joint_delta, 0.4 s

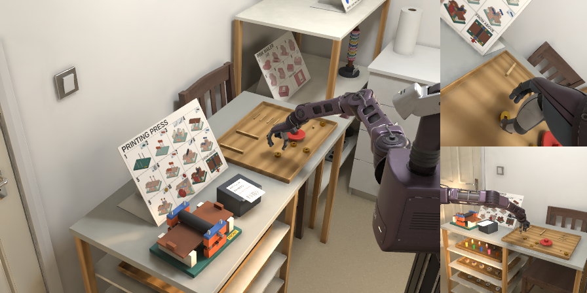R joints 81 92 -116 60 122 -24 -17, 341 -672 71, 0 1 -100, 87 -50 0, 39, tips 13 14 104, 20 65 105, 6 65 105, -8 33 56, -18 33 50. Torso joints 636. Base. Camera 475 992 1153, 5 -83 -55, -100 -6 0

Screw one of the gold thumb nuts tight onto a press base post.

R451451457395760502289499t500500500i500500500m500500500r500500500l500500500 B500500500
